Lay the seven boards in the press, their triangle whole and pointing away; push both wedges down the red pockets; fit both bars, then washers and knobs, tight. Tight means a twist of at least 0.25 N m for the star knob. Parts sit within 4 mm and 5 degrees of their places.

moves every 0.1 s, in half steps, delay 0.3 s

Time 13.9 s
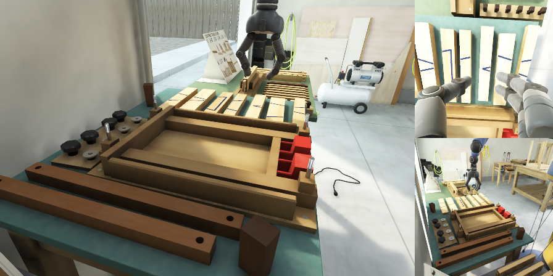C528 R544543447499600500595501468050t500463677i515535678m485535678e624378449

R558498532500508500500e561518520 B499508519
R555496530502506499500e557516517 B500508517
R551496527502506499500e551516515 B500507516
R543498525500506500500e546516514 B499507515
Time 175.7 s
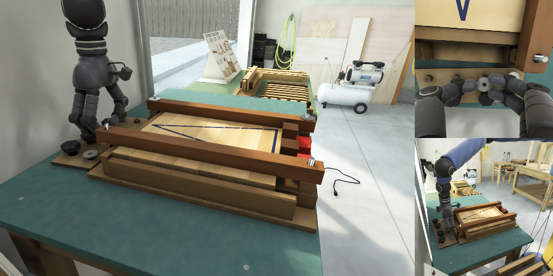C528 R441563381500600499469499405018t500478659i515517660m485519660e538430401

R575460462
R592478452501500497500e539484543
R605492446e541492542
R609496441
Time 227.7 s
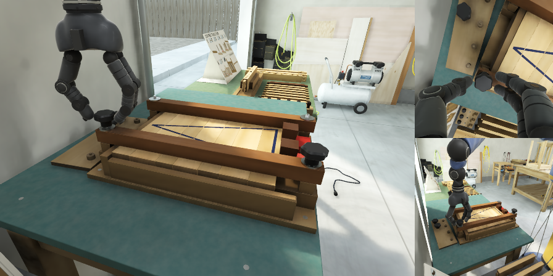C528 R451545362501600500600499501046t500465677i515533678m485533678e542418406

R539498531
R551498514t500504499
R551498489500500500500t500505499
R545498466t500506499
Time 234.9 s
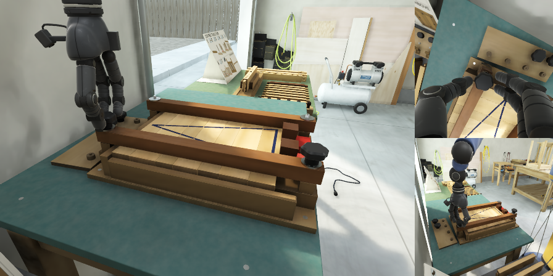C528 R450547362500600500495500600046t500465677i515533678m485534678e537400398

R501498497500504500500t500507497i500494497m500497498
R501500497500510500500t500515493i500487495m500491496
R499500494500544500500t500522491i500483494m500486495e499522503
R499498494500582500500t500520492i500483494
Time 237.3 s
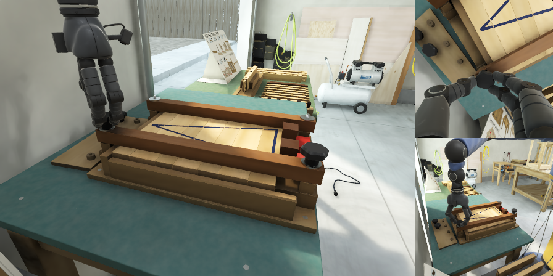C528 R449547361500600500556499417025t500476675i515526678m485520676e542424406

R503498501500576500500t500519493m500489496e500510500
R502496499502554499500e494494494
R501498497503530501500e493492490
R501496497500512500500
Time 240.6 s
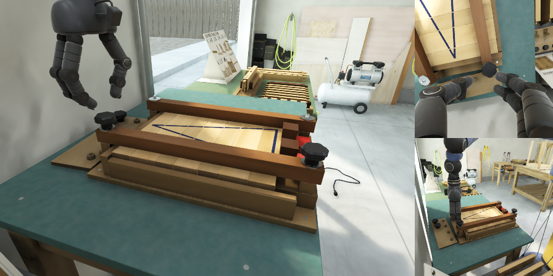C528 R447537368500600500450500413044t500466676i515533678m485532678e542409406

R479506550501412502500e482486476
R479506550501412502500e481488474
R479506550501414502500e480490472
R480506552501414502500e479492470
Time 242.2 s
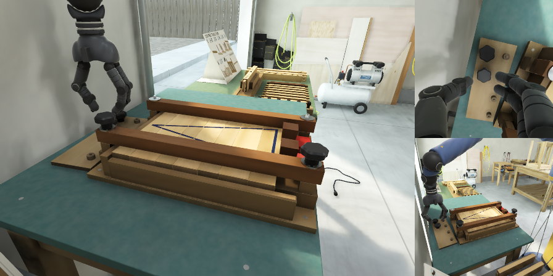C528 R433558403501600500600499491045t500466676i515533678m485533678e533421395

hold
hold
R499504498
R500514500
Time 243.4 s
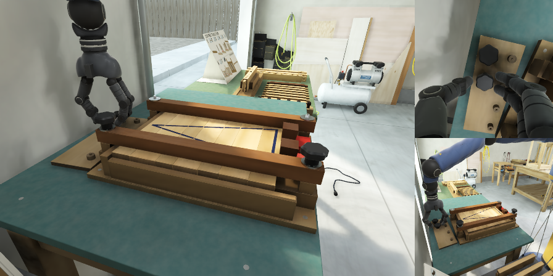C528 R433567404500600500600500490045t500466676i515533678m485533678e533433394

Rt500504500i500495499m500497500
Rt500512500i500487499m500489500
Ri500488500
Rt500501500i500499500m500499500
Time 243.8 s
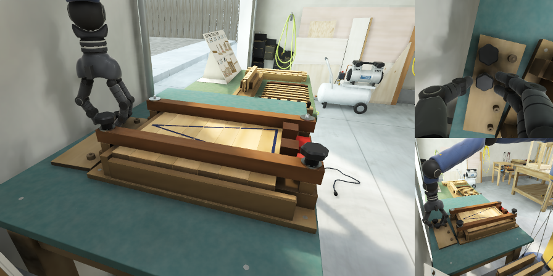C528 R433567403500600500600500490045t500466676i515533678m485533678e533433393

Rt500505498i500498499m500497499
Rt500511495i500493497m500493497
Rt500514495i500490497m500490497
R503492496t500512496
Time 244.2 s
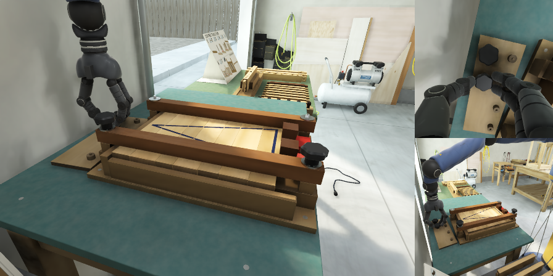C528 R433567403500600500600500490032t500472677i515526679m485527678e533433394

R503488496t500513496i500490497m500488497
R502484499t500511497i500492498m500490497
R504478498t500508498i500495499m500491498
R507468496500494500500
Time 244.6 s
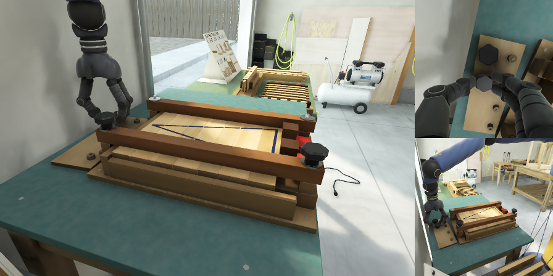C528 R433567403500600500600500490029t500474676i515524677m485527678e533433394

R512460498500486500500
R523450501500472500500
R536446503500456500500t500510497i500494498
R549444506500438500500m500490497
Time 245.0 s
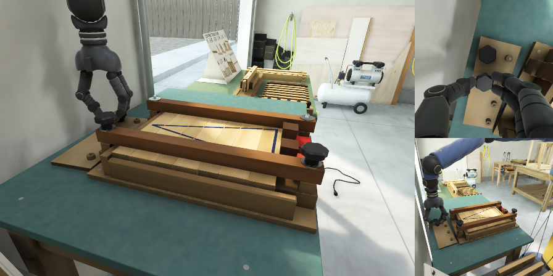C528 R433562403500600501600500494029t500474676i515524678m485527678e534429396

R560448506499424498500t500512497i500493498m500489497e541448551
R568448509499412498500t500513495i500492497m500487496e547446550
R571454509499406498500e545440542
R570458508499410498500e550468546
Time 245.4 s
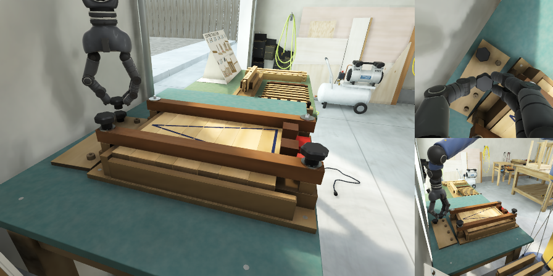C528 R441552405499600501597501525029t500474676i515523677m485527678e541415406

R563464507499418498500t500512496e550490546
R551480506499432498500e538490532
R539494504499448498500
R525504500499466498500
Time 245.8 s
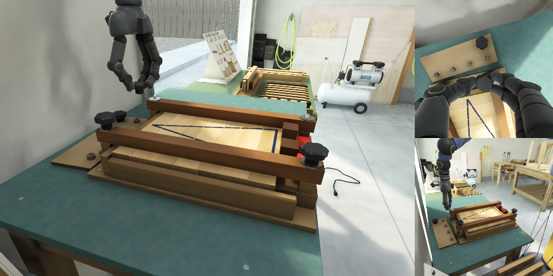C528 R457541408499600501552500585028t500474676i515524677m485527678e554402418

R515508499499480498500
R507510496
R504510498t500508498i500495499m500491498
hold
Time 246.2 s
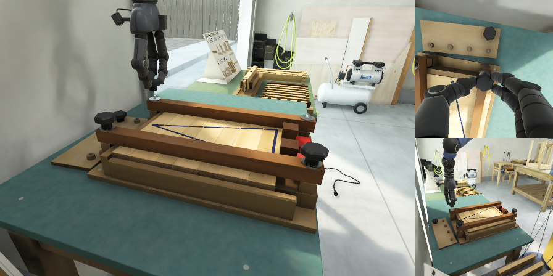C528 R465541409499600500519500598028t500474676i515524677m485527678e561399424

R501498497
Rm500491497
hold
hold
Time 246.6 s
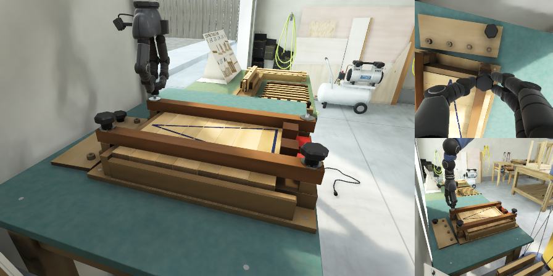C528 R466543409500600499517501599029t500474676i515524677m485527678e561400424

hold
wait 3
R499500498502500499500
R497504499
hold
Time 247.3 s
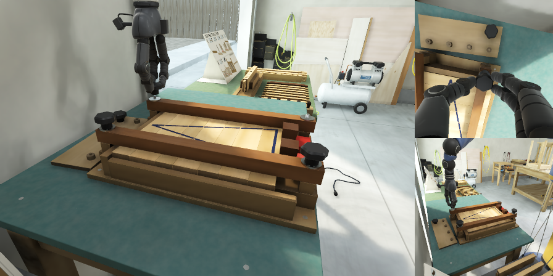C528 R466543409500600499517501598029t500474676i515524677m485527678e561400424

R501500497
R501502497
R501504497
R501504497
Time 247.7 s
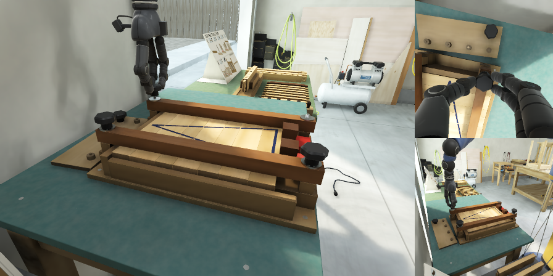C528 R465544409500600500517500599029t500474676i515524677m485527678e560401423

R501502497502506499500
R502500499500536500500t500510497
R500500500500568500500t500509497i500496499
R502500499500584500500t500511496i500495498m500490497
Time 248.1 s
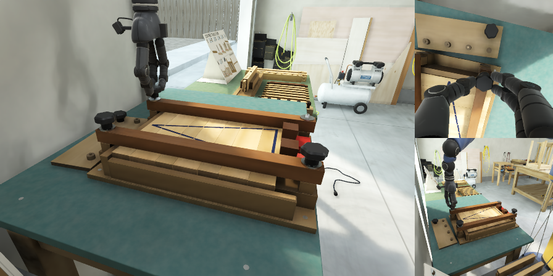C528 R465545409500600500517500599029t500473676i515523677m485527678e560401423

R502500499500586500500t500512496i500494498m500489497
R502498499500586500500t500514495i500493498
R502498499500586500500m500488497
R502498499500588500500
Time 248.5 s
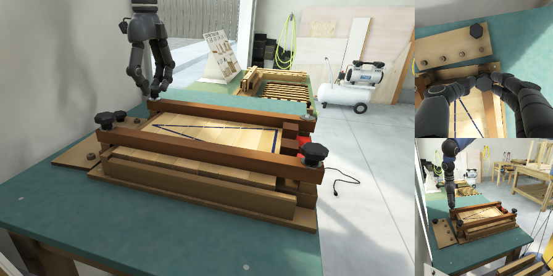C528 R465545409500600500557500582029t500473676i515523677m485527677e561407425

R502498499500586500500e504530507
R504498498501584502500
R504498498503580501500
R502498499500550500500
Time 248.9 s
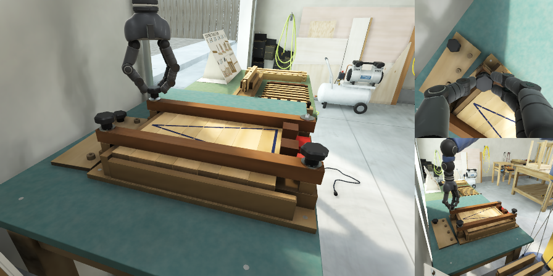C528 R465545410501600500596500528029t500474676i515523677m485527678e564414428

R501498497500516500500
hold
hold
Rt500510497i500495499m500491498
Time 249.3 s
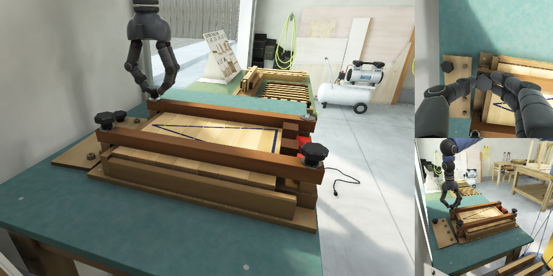C528 R465545410500600500597500475028t500474676i515523677m485527678e566419429

Rt500503499i500498499m500497499
R501496497t500499500i500501500m500501500
Rt500498500i500502500m500502500
Rt500497500i500503500m500503500
Rt500496500i500505500m500504500
Rt500494500i500507500m500505500
Ri500506501m500503500
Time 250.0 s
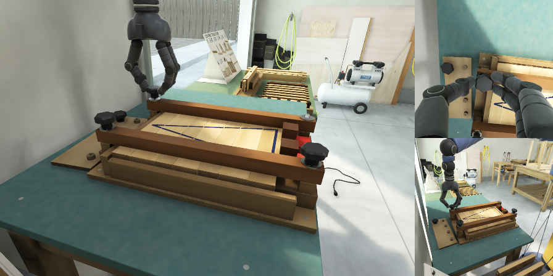C528 R466545410500600500597500474033t500471676i515525677m485529678e566419429

Ri500504501
Ri500503501
hold
R503496496i500501500
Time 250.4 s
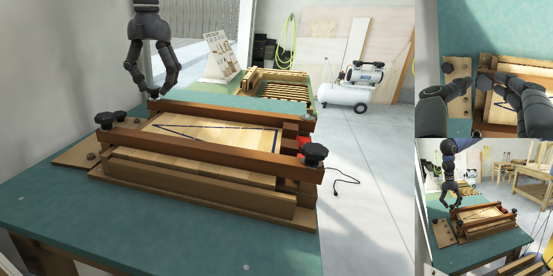C528 R465545410500600500597500474045t500465676i515532678m485533678e566419429

R504496495
R508498493
R513500495
R522498511
R535498527
R547498520t500502500
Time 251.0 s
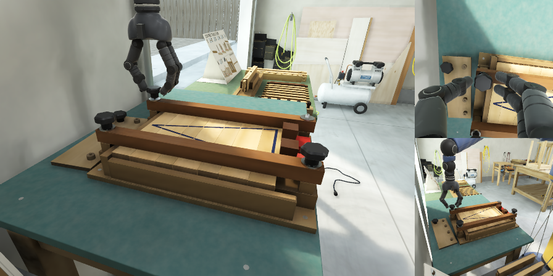C528 R466545409500600500597500474046t500465676i515533678m485533678e567419430

R553498501t500504500
R547498477
R536498458t500506499
R512498441t500506499
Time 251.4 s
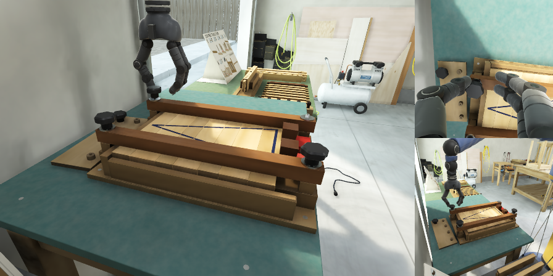C528 R473546413500600500597500474050t500461677i515533678m485533678e573419434

R487498439
R467500452t500497501
R453500471t500494501e451502472
R451500497t500492502
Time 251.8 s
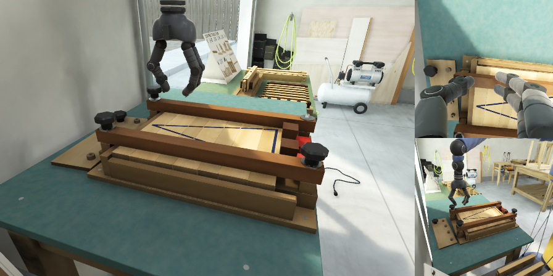C528 R481546409500600500596501473042t500468676i515533678m485533678e578419437

R454500520t500490502
R470500541t500491502
R488498554t500493501
R513498550t500497500
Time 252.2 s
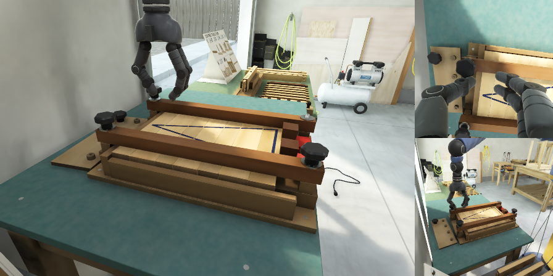C528 R472546400500600500597500475040t500471675i515533678m485533678e569419431

R533496539
R545496521t500502500
R549496498t500504499
R544498476t500506499
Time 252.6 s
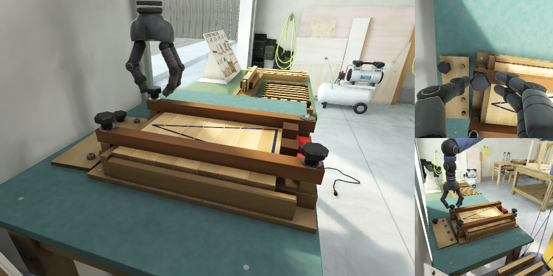C528 R468546410500600500597499475051t500460677i515533678m485533678e569419431

R534498457t500507499
R512498441t500507499
R487498439t500502500e470502482
R464500451t500498501
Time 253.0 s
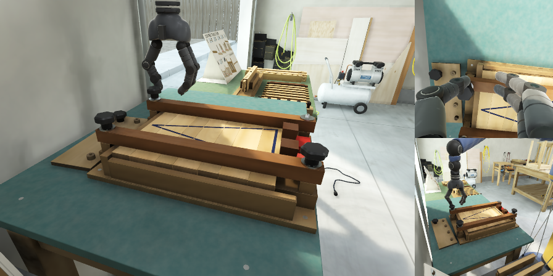C528 R477546413500600500597500474051t500459677i515533678m485533678e577419437

R450500470t500495501
R449498498t500492502
R454500520t500491502
R467498540t500490502
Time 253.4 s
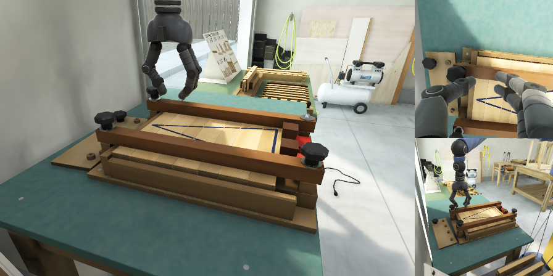C528 R478546402500600501597500474038t500472675i515533678m485533678e574419434

R488498554t500492501
R511498551
R531496540
R545496521t500502500
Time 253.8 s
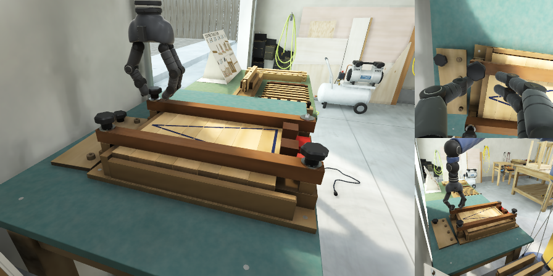C528 R468546404500600500597500475047t500464677i515533678m485533678e567420430

R549496498t500504500
R544498476t500506499
R534498457t500508499
R510498442t500507499e488502495
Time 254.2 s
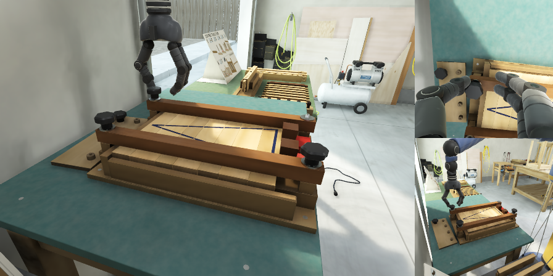C528 R472546413500600500597500474051t500460677i515533678m485533678e573419434

R487498439t500502500e468502483
R464498451t500497501
R452500469t500495501
R448500496t500492501
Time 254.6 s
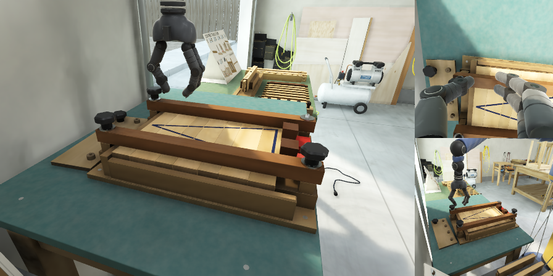C528 R481546407500600500596501473041t500470676i515533678m485533678e578419437

R452500521t500491502
R467500540t500490502
R488498554
R511498551t500497500
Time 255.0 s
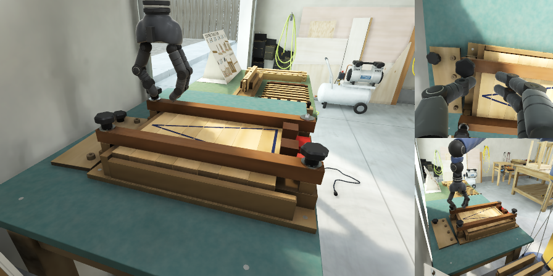C528 R472546400500600500597500475039t500471675i515533678m485533678e569420431

R531496540
R545496521t500502500
R550496500t500504500
R542498477t500505499
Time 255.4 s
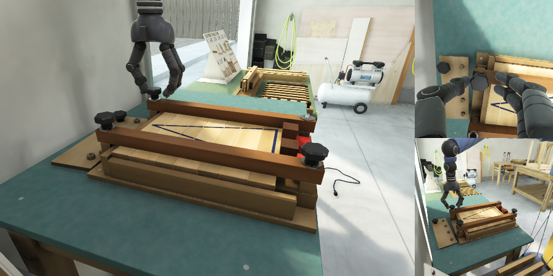C528 R468547409500600500597500475050t500460677i515533678m485533678e569420431

R534498457t500507499e511500508
R510498442t500507499e487498493
R487498439t500502500e468504483
R464500451e456510474
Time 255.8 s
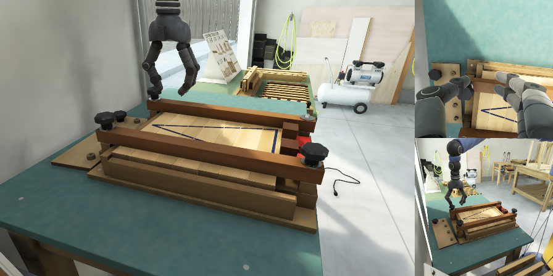C528 R479546413500600501596500474051t500460677i515533678m485533678e577419437

R450502470t500495501
R445500495t500492502
R446498518t500490502
R458498541t500490502
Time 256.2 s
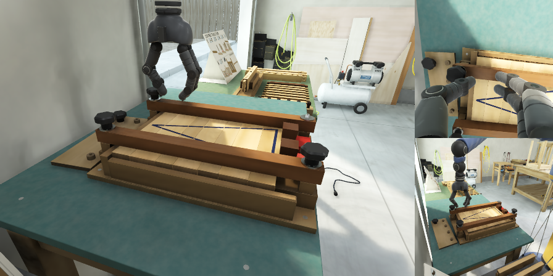C528 R479546403500600500597500474040t500471675i515533678m485533678e573419434

R476498552500494500500t500493501
R489496535500462500500
R498494508501426502500t500501500
R500496496501408502500t500503499
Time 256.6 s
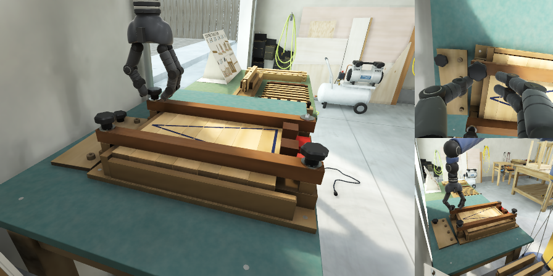C528 R467547404501600500597499475047t500464677i515533678m485533678e566420429

R499498494500404500500t500504499e480466484
R499496498502402499500
R501496497503400501500
R503498496500398500500
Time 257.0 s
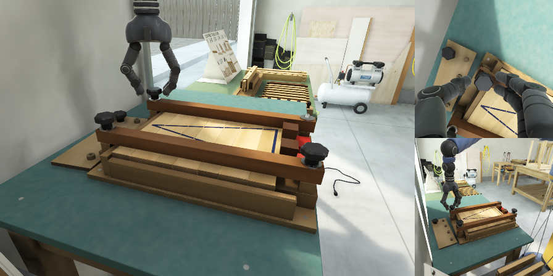C528 R466547409500600500599500514049t500462677i515533678m485533678e564416428

R504496498500398500500
R501496497500424500500
R500496496500468500500
hold
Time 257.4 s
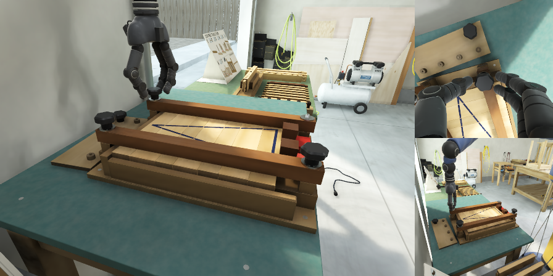C528 R465547409500600501562499579046t500465676i515533678m485533678e561407425

hold
hold
R506496494500498500500t500504500i500495500m500495500
R509496491500496500500t500511500i500488500m500488500
